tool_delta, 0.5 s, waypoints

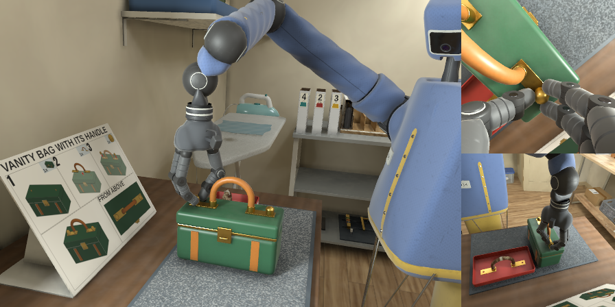R -63 335 832, 0 100 -1, -86 -1 -51, 7, tips 0 -15 176, 15 14 178, -15 14 178. Camera 496, 1 27 96, 100 -5 0

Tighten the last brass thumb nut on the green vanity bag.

R500500499500500510511t500495501i500505500m500506500
